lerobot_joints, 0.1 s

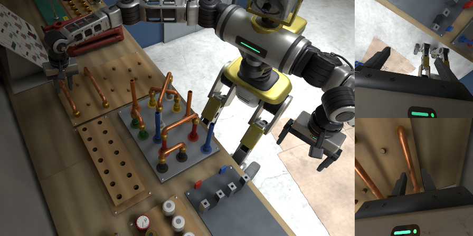R joints 86 54 -86 50 -95 79 -78, 559 -504 881, 17 -5 -98, 95 -28 17, 36. L joints 111 75 -81 122 -69 111 -129, 320 310 1043, 0 0 -100, 0 -100 0, 110. Torso joints 352. Base. Camera 827 283 1682, -46 -37 -81, -66 75 4
{"right_j1.pos": 85.6, "right_j2.pos": 54.3, "right_j3.pos": -85.7, "right_j4.pos": 50.0, "right_j5.pos": -94.5, "right_j6.pos": 79.2, "right_j7.pos": -77.9, "right_grip.pos": 33, "left_j1.pos": 110.6, "left_j2.pos": 75.3, "left_j3.pos": -81.1, "left_j4.pos": 121.9, "left_j5.pos": -69.3, "left_j6.pos": 111.1, "left_j7.pos": -129.0, "left_grip.pos": 100, "t1.pos": 351.8, "forward.pos": 0.0, "left.pos": 0.0, "turn_left.pos": 0.0}

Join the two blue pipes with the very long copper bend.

{"right_j1.pos": 82.7, "right_j2.pos": 54.1, "right_j3.pos": -85.8, "right_j4.pos": 49.6, "right_j5.pos": -94.2, "right_j6.pos": 76.2, "right_j7.pos": -78.0, "right_grip.pos": 33, "left_j1.pos": 110.6, "left_j2.pos": 75.3, "left_j3.pos": -81.1, "left_j4.pos": 121.9, "left_j5.pos": -69.3, "left_j6.pos": 111.1, "left_j7.pos": -129.0, "left_grip.pos": 100, "t1.pos": 351.8, "forward.pos": -0.1, "left.pos": -0.1, "turn_left.pos": 0.0}
